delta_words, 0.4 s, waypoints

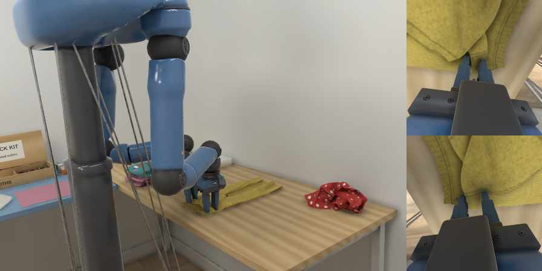R -12 549 1324, -6 99 8, 81 0 59, 28. L -86 550 1427, 6 99 -9, -81 0 -59, 19. Base. Camera 1368, -1 20 98, 100 7 0

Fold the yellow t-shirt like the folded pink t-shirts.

R right 4 down 2 away 4 cw 1 close 19 L right 4 down 4 away 4 tipaway 0 close 9 B500500500
